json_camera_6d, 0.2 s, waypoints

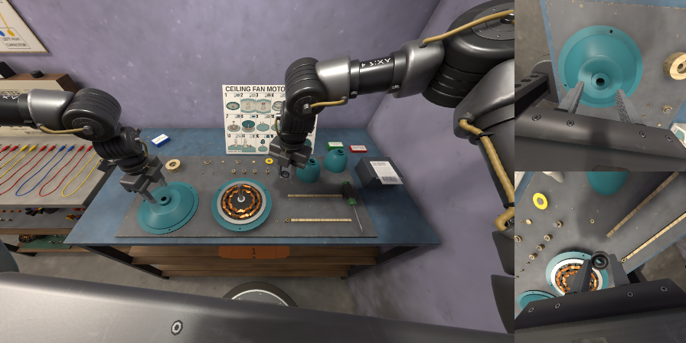R 92 5 560, 0 64 77, 87 38 -32, 33. L -330 66 569, 0 64 76, 17 -75 64, 58. Base. Head 6 50. Camera 587, 0 -64 -77
{"right": {"position": [0.092, 0.005, 0.560], "rotation": [0.500, -0.667, 0.552, 0.866, 0.385, -0.319], "gripper": 0.033}, "left": {"position": [-0.330, 0.066, 0.569], "rotation": [-0.985, -0.133, 0.110, 0.172, -0.753, 0.635], "gripper": 0.058}, "base": [0.000, 0.000, 0.000], "head": [0.099, 0.872]}

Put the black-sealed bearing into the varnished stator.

{"right": {"position": [0.033, 0.012, 0.536], "rotation": [0.500, -0.666, 0.554, 0.866, 0.386, -0.317], "gripper": 0.020}, "left": {"position": [-0.330, 0.067, 0.568], "rotation": [-0.985, -0.132, 0.110, 0.172, -0.753, 0.635], "gripper": 0.058}, "base": [0.000, 0.000, 0.000], "head": [0.098, 0.872]}
